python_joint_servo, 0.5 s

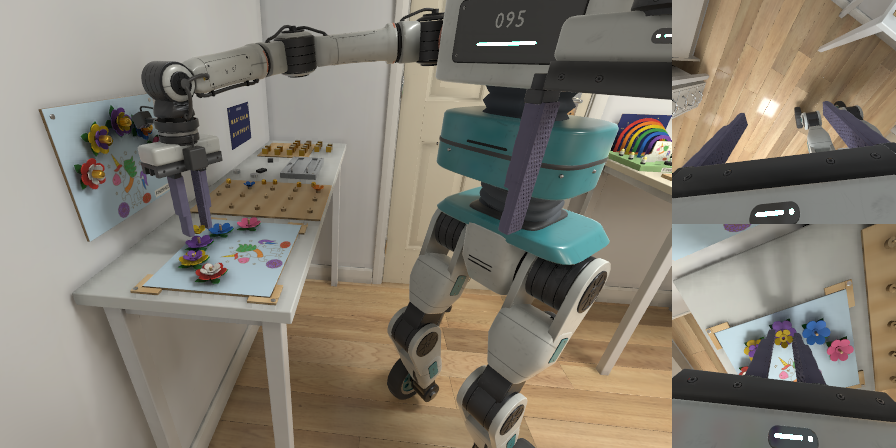R joints 83 30 -94 54 -90 81 -91, 605 -273 56, 0 0 -100, -91 -42 0, 30. L joints -34 128 38 119 116 -73 48, 386 275 217, 0 0 -100, 0 -100 0, 128. Torso joints 372. Base. Camera 686 353 352, -49 -75 -45, -84 54 2
right.servo_j([1.453, 0.516, -1.635, 0.934, -1.578, 1.413, -1.582])
right.gripper.move(0.030)
left.servo_j([-0.601, 2.238, 0.659, 2.070, 2.028, -1.278, 0.834])
left.gripper.move(0.128)
torso.move(0.372)
base.move(0.000, 0.000, 0.000)

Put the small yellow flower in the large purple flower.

right.servo_j([1.442, 0.510, -1.636, 0.923, -1.582, 1.399, -1.586])
right.gripper.move(0.027)
left.servo_j([-0.602, 2.237, 0.659, 2.069, 2.028, -1.278, 0.833])
